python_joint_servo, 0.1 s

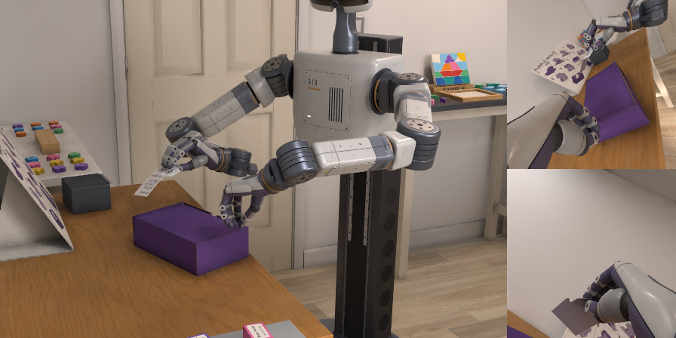R joints 52 35 -79 114 -50 -83 90, 614 -108 1003, 93 -12 -34, 34 -4 94, 0, tips 15 42 124, 21 55 125, 4 53 126, -12 50 121, -27 50 109. L joints 80 36 -76 56 127 -71 -72, 666 171 947, 4 -26 -97, -12 96 -26, 0, tips 15 -43 124, 21 -53 125, 4 -51 125, -12 -51 122, -28 -53 109. Torso joints 649. Base. Camera 1713 1162 1493, -71 -64 -28, -67 74 0
right.servo_j([0.902, 0.603, -1.376, 1.991, -0.874, -1.446, 1.578])
right.gripper.move(0.000)
right.move_thumb(0.015, 0.042, 0.124)
right.move_index(0.021, 0.055, 0.125)
right.move_middle(0.004, 0.053, 0.126)
right.move_ring(-0.012, 0.050, 0.121)
right.move_little(-0.027, 0.050, 0.109)
left.servo_j([1.389, 0.629, -1.326, 0.985, 2.217, -1.232, -1.255])
left.gripper.move(0.000)
left.move_thumb(0.015, -0.043, 0.124)
left.move_index(0.021, -0.053, 0.125)
left.move_middle(0.004, -0.051, 0.125)
left.move_ring(-0.012, -0.051, 0.122)
left.move_little(-0.028, -0.053, 0.109)
torso.move(0.649)
base.move(0.000, 0.000, 0.000)

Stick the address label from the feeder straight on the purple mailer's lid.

right.servo_j([0.929, 0.456, -1.391, 1.879, -0.875, -1.441, 1.558])
right.move_thumb(0.015, 0.048, 0.123)
right.move_index(0.020, 0.051, 0.124)
right.move_middle(0.004, 0.052, 0.125)
right.move_little(-0.028, 0.050, 0.109)
left.move_thumb(0.015, -0.045, 0.123)
left.move_index(0.021, -0.050, 0.124)
left.move_little(-0.028, -0.052, 0.109)
